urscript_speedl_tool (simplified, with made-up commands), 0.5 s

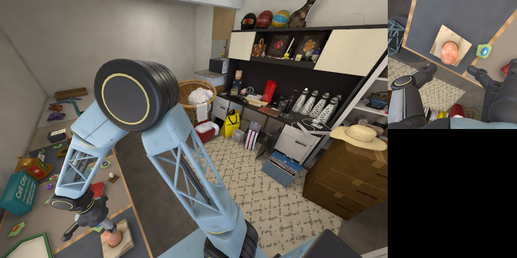R -407 704 229, 1 100 0, -91 1 42, 71, tips 0 -48 176, 30 124 157, 0 46 178, -30 124 157. Base. Camera 894, 0 58 81, 100 0 0

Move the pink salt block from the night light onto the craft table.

speedl(in_tool([0.023, 0.014, 0.000, 0.00, -0.01, 0.03]), a=5)
rq_move(137)
set_thumb([0.000, 0.000, 0.000])
set_index([0.000, 0.000, 0.000])
set_middle([0.000, 0.000, 0.000])
set_ring([0.000, 0.000, 0.000])
set_base([0.000, 0.000, 0.000])
